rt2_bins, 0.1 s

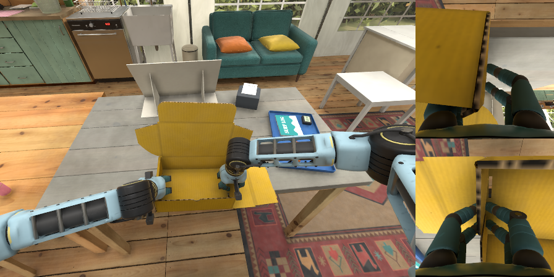R 466 -121 802, 18 -1 -98, 1 100 0, 0, tips 19 -7 131, 19 7 130, -19 8 131, -19 -7 131. L 465 128 844, 62 -1 -79, 2 100 0, 3, tips 19 8 128, 19 -11 128, -19 -13 129, -19 6 128. Base. Head -6 46. Camera 133 -7 1390, 69 -7 -72, -10 -99 0

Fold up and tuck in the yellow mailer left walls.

0 128 128 128 128 128 128 255 128 128 128 128 128 128 128 128 128 128 128 128 128 127 126 128 128 128 255 128 128 128 128 128 128 128 128 128 128 128 128 128 128 128 128 128
